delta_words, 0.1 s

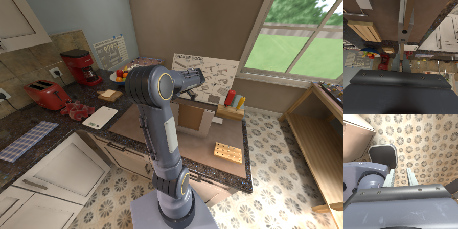R 348 468 -285, -1 100 0, 42 0 -91, 32. L -42 402 551, -69 67 27, -37 0 -93, 6. Base. Head 65 45. Camera 1594, 0 70 71, 100 0 0

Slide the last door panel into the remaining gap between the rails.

R right 0 tipaway 0 L right 1 down 20 tipaway 0 close 6 B500500500 E499500
